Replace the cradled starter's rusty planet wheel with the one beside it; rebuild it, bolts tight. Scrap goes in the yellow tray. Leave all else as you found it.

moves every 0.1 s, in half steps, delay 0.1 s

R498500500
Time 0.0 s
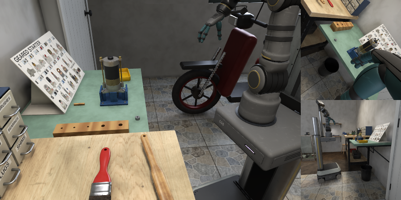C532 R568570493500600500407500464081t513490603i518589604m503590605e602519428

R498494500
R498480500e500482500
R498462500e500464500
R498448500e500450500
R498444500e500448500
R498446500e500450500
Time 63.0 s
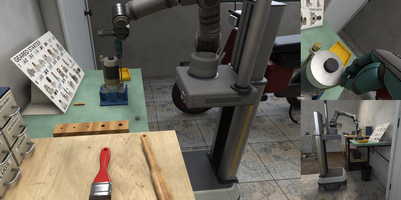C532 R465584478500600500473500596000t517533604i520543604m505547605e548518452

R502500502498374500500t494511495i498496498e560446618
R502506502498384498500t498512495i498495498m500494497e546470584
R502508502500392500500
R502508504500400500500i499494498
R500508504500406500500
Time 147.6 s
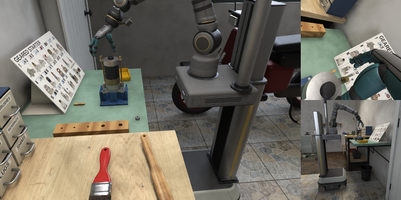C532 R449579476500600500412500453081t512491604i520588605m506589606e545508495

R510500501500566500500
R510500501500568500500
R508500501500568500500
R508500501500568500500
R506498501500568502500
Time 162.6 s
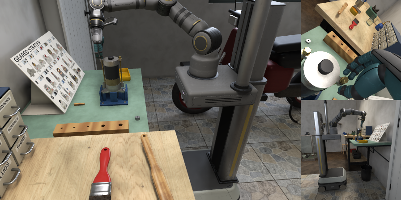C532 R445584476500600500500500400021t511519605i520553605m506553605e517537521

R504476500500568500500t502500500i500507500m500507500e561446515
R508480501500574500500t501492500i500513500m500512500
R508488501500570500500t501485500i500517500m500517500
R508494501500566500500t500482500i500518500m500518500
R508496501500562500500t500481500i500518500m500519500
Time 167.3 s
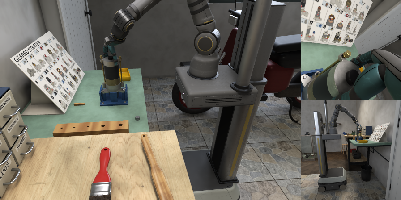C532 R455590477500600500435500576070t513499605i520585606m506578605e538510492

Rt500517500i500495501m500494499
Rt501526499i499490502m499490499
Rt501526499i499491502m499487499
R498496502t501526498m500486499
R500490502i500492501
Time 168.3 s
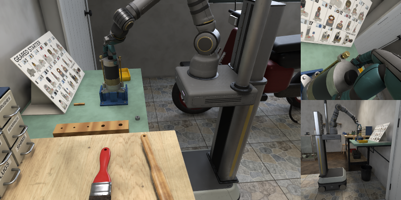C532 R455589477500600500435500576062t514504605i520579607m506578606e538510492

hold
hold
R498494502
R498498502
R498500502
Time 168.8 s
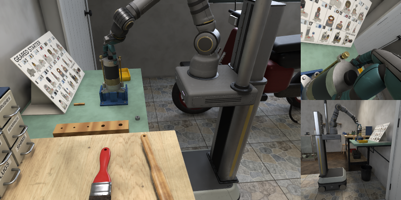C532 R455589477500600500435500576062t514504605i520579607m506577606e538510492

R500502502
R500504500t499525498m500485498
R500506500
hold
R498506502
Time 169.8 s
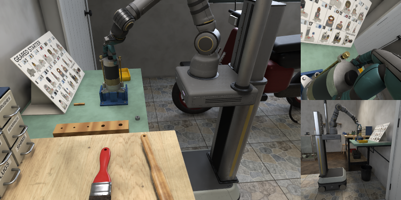C532 R455589477500600500435499576062t513503605i520579607m505577606e538510492

Rt500499500i500501500m500501500
Rt500499500i500502500m500501500
Rt500499500i500502500m500502500
R500502500t500499500m500503500
Rt500498500m500503500
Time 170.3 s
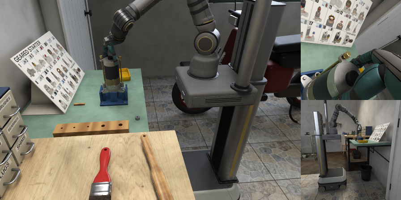C532 R455590477500600500435500576067t513500605i520581607m505579606e537510492

Rt500497500
Rt500498500
Rm500501500
R500494500
R500472500t500501500
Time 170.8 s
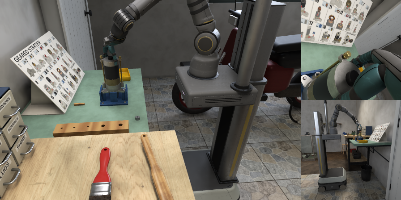C532 R455590477500600500435500576071t513498605i520581607m505582606e537510492

R498450502t500503500i500506498m500497500
R496442502t500509500m500491500
R494450501t500512500m500489500
R492468499t500511500m500488500
R492484501t500511500m500488500
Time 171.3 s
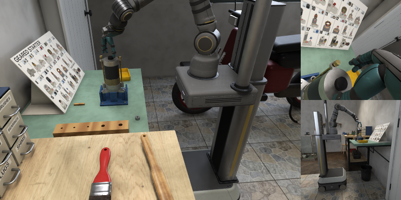C532 R454580477500600500435500576059t513507605i520584606m505573606e541509491

R492494501t500510500m500488500
R492498501t500510500m500487500
R490498499t500509500m500489500
R490500499t500509500m500494500
R490500501t500500499i500501500m500498499
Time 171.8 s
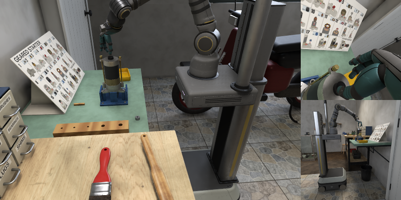C532 R453578476500600500435500576037t513520605i520584606m505556606e540509491

R490500503t500508498i500495501m500495498
R490500501t500503500i500498500m500499500
R490500501t500501500i500493499
R492500499t500500501i500493499m500501501
R492500499i500492499
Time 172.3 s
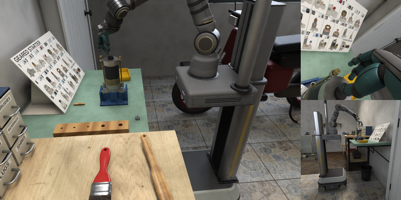C532 R450579476500600500435500576028t513525604i520579606m505553605e537510492

R490500499i500490500
R490500501i500489500
R490500501i500488500
R490498501i500488500
R490498501i500490500
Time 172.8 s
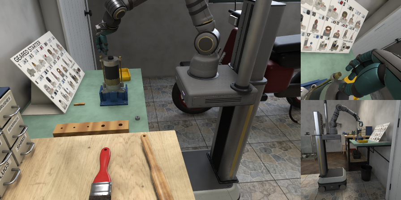C532 R448579476500600500435500576020t513525605i520563606m505553605e535511492

R490500501t501510497i500497499m500495498
R492500501t499500500i500497500m501500500
R492500499t500499500i500497500m500501500
R490500499i500496500
R490500499
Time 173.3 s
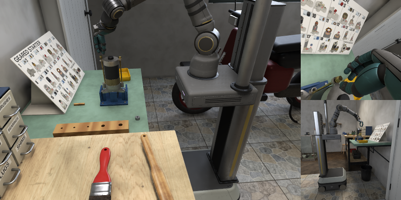C532 R446579476500600500435500576014t513527604i520555606m505553605e534512493

R490500501t500499500
R492500501
R494500501
hold
hold
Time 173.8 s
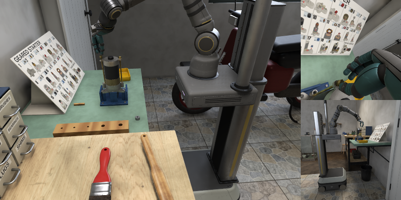C532 R445579476500600500435500576015t513526604i520553605m505553605e532513493

R500500502
R500508502500506500500
R500516502500510500500
R500516500
R500508500500504500500
hold
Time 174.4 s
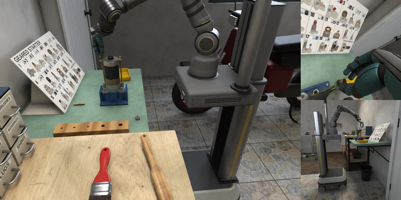C532 R445581476500600500439500579015t513526604i520553605m505553605e530514492

hold
R498510500
R498518500
R500520502
R500514502t500502500i500498500m500497500
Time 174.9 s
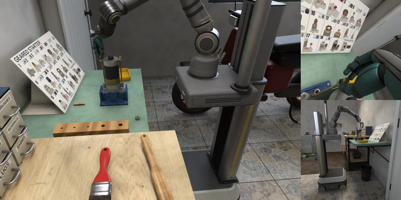C532 R445583476500600500439500579015t513526604i520553605m505553605e529514492

Rt500504500i500496500m500495500
Rt500504500i500496500
Rt500504500i500495500m500495500
Rt500499500i500495500m500500499
Ri500495500m500500499
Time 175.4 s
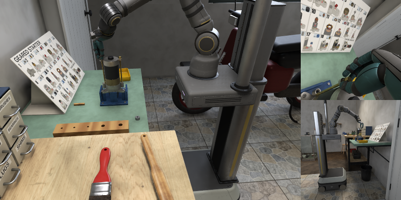C532 R445585476500600500439500579008t513528605i520548605m505550606e529515492

Ri500495500
Rt500503500i500498500m500498500
Rt500508498i499498499m500496499
hold
R500500502500492500500t500507497i499498498m500496498
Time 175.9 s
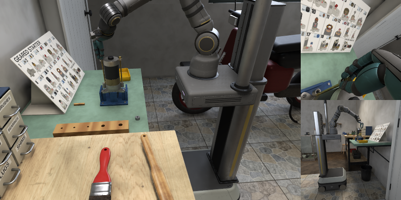C532 R445585476500600500439500579005t513529604i520545605m505550605e529515492

R500500502498452500500t500507498i499497499m500495498e530484518
R500500502498406500500t500508497i499497498m500494497
R502500502500376500500t499508498
R504502502500368500500t498510497i500497499m499493497e550486550
R502504502500368500500t498507498i500498500m499496499
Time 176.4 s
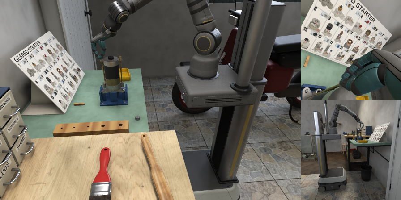C532 R445584475501600500406501533000t516533603i519543604m506548604e537511496

R500502504500368500500t497501500i500500501m500498500
R497498506500366502500t497500500i500499500e463596671
R497492510498364502500t496502499i499497499m500496499
R497492512496362502500t497505498i499496498
R495496509496360502500
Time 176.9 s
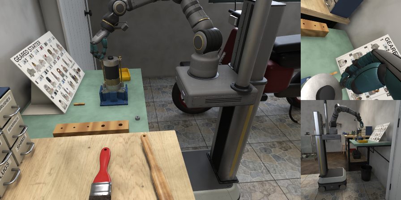C532 R445584475501600501424502435000t517534603i520544605m505547605e534524524

R495500505498360500500t496506498m500496498
R496502503498364500500t496507498i499496499
R498502504498400500500t495507498m500496498
R496502502498446500500t495507497i499494498m500495498
R496500502t495507497i499493497
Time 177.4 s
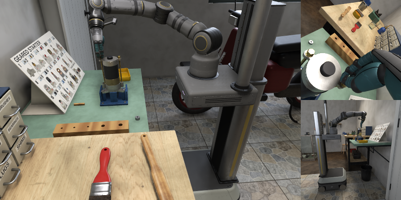C532 R445583476500600499510499401000t519537603i520545606m505546604e514548525

Rt495507497i499492497
hold
hold
hold
hold
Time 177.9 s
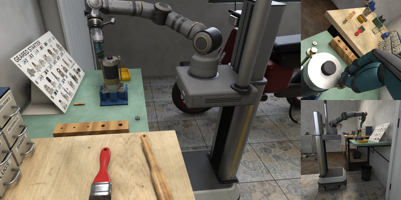C532 R445583476500600499514499401000t519537603i521544605m505545604e512549524

Rm499496498
hold
hold
hold
Rt495504498i498496498m500499499
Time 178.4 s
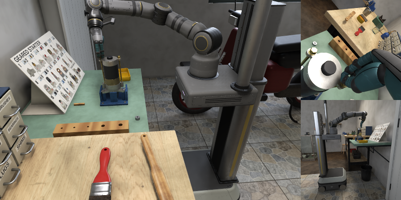C532 R445583476500600499514499401000t519537603i521544605m505544604e512549523

Rt494495501i499503500m501505501
Rt494489502i500508500m501509502
Rt494487502i500509500m501509501
Rt493488501i500507500m500506500
Rt497494501i499504500m500503500
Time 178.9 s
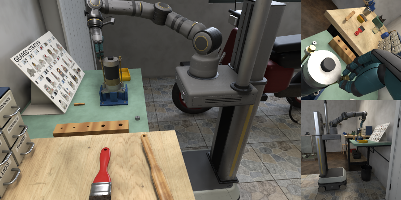C532 R445583476500600499514499401013t514527604i521553606m506553605e512549523

Rt499499500m500501500
Rt501501500
Ri499498499m500499500
hold
Rm500498500
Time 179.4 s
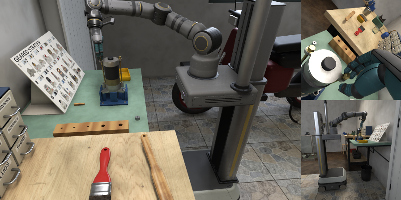C532 R445583476500600499514500401020t513524604i520557606m506556606e512549523

Ri499496499
Ri499495499m500497499
Ri499494499
Ri499493499m500497499
Ri499493499m500497499
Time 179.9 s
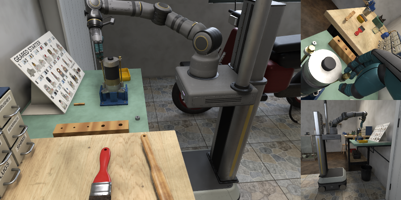C532 R445584475500600499514499401019t513524604i520557606m505555606e512549523

Ri499493499
Ri499492498m500496499
Ri499492498
Ri498491498
Ri498491498
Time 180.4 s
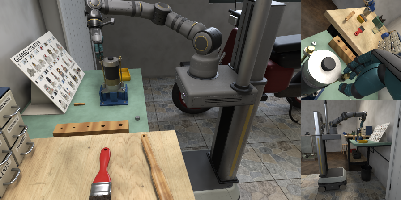C532 R445583475500600499514499401018t513524604i521556606m505555606e512549523

Rm500497498
Ri498491497
Ri498491497
Rm500497499
Ri498490497
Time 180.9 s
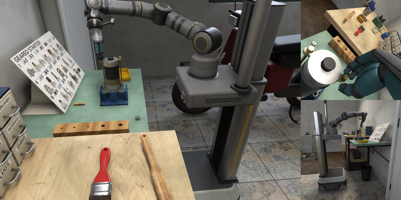C532 R445584475500600499514499401018t513524604i520555606m505554605e512549523

hold
hold
hold
hold
Ri499494498
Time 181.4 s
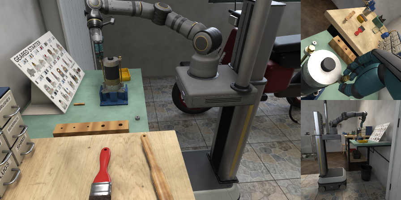C532 R445584475500600499514499401015t513524604i519552605m505552604e512549523

R500500502i499495498m500501500
R500502498
R503504492i500503501m500502501
R503504488i501504502m500502501
R503504488t500503500i501503502m500498501
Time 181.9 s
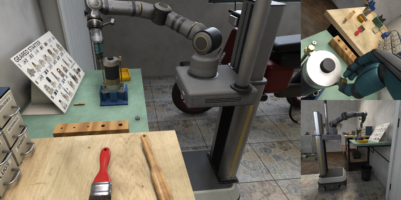C532 R445584475500600500514500401014t513525604i519548604m505553605e512549523

Rt500505500i501499501m500495500
Rt500501500i501497501
Ri500496500m500495500
Ri500495500m500495500
Ri500494500m500495500
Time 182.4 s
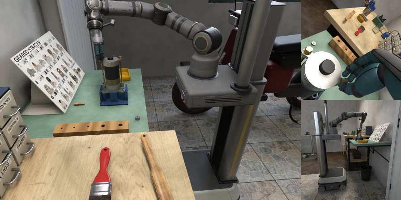C532 R445585474500600500514500401009t513526605i520548605m505548605e512549523

Ri500495500m500495500
Rt501508498i499497498m500497498
Rt502520493i498494496m499494495
Rt503529487i497490494m499490493
R500498500500506500500t503528487i497489494m499489493
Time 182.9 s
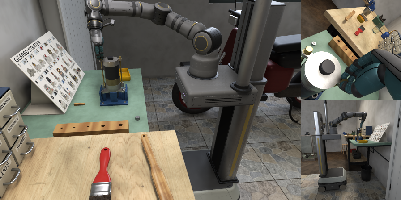C532 R445585474500600500514500401002t514529604i520544605m505544604e512549523

R500498500500534500500t502524489i497488494m500487493e523492527
R500496500500562500500i497487494
R502496500500582500500t500523489
R502496498500588500500i496486493m501490494
R500498498500588500500t500520490i496488495
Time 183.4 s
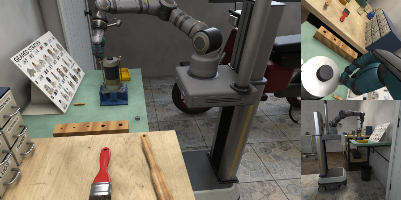C532 R445584474500600500475500403000t515537602i521542604m504536600e519545529

R498498498498588500500m500498499e561424495
R496498498498588500500
R496498498500588500500t502519490m500497499
R497498496500588500500i494490496
R495498495500588500500m500497499
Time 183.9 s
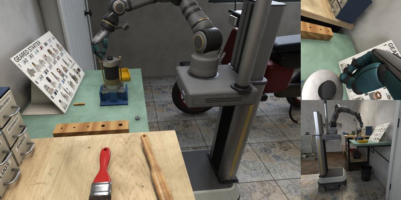C532 R446584474501600500419501442000t514539601i522540604m504533599e533526527

R495500495500588500500m500497499
R494498497502588500500t503520490e525444380
R494496497502588502500t503521489i495490495m499496498
R492494499502588502500
R492494499502590502500t503521489i495489495
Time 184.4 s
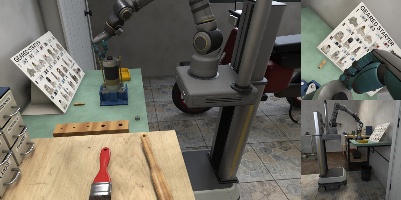C532 R446584473501600500400501507000t513540601i520539604m504532599e541510502

R494496501502590500500i496487494m500497499
R498496502502590502500
R500496502500566502500i497488494m500498499e461518489
R500498500i496490495
R500500500500510500500
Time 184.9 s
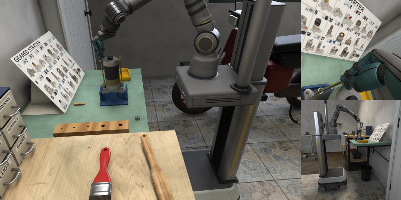C532 R445584473500600500424500565000t512543601i519538604m504531599e534512493

Rt504515492i497491495m500499499
Rt502507496i498495498m500502502
Rt500499500i499500500m500505504
Rt499493502i500503501m500507505
hold
R500498502
R500490502t498495501i501501500
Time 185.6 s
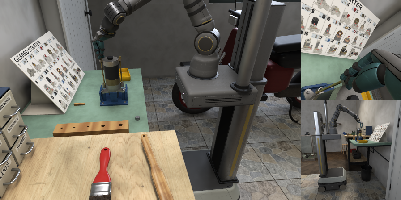C532 R445584473500600500425500566000t513541601i521540605m504532600e533513493

R500484502500504500500t498495501m499508505
R500478500500518500500t497492501i502505501m499511505
R502478500500538500500t497487502i502511503m499517506
R516486504500568500500t497484502i503514503m498521506
R531494508500592500500t496483503i503514503
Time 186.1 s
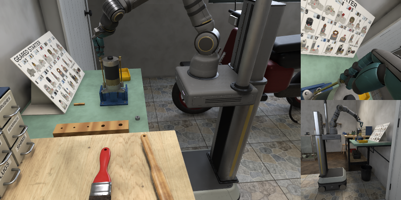C532 R445580473500600500432500573000t513540600i522542605m504533599e532513493

R541500511500608500500t498490501i501510501m500511502
R543500511500612500500t500496501
R543502511500614498500t501499501i499503499m502501500e451538486
R545500512500614498500t501500501i498503499e455538492
R545502514500614498500i499503499e465530490
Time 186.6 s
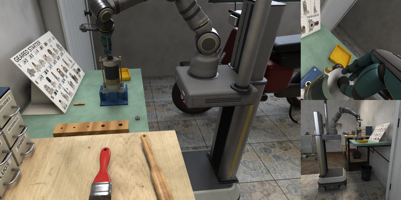C532 R454580475499600499506501600016t511524603i523553608m504553606e522519487

R545502514500614498500i499503499e481518477
R545500512500614498500t501501501i500503499e493508471
R539500509500606498500i500503499e501502472
R525506507500572500500t502501501i500503499m501500500e502500480
R511512505500536500500i500504498e501502488
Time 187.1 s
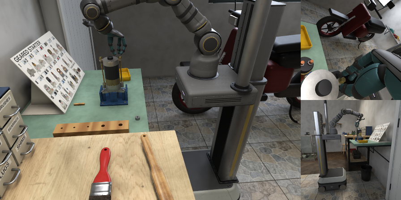C532 R464580477500600500581500558015t511525604i520552608m505553606e518523483

R504512502i500504499e498502496
hold
Ri500500499
Ri500498499
hold
R498502502
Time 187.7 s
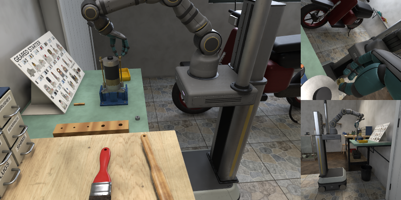C532 R466582478500600500590500545015t513526605i520553606m505553606e518523482

R498510502
R498516504
R500516504
R500512502t500504500i500495500m500496500
Rt500506500i500493500m500494500
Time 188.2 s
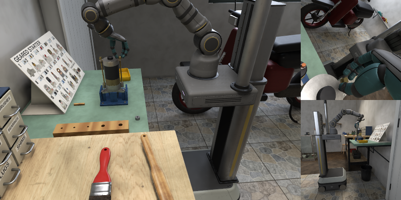C532 R465584478500600500589500545015t513526605i520553606m506553606e518523482

hold
Rt500506499i500493499m500494499
Rt500504499m500498499
Rt500510497i499495498m499495498
Rt501518493i497492496m499492495
Rt502523490i497490495m499489494
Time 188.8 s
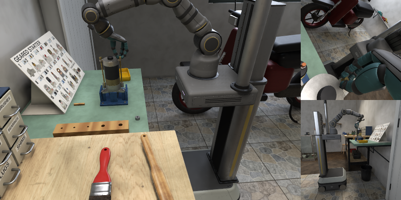C532 R465585478500600500589500545004t513530605i521545606m506548606e518523482

R500500502500488500500
R500500502500448500500i497490496m499488494
R500500500500404500500
R500500500500374500500t502520491
R502498500500364500500
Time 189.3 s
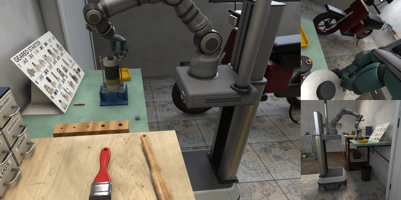C532 R465585478500600500574500567001t514533604i520545605m504547605e521521481

R502498502500362500500
R502498502500364500500t498518492i498490496m502490495
R502498502500364500500
R500498502502364500500t494517492
R498498502500362500500
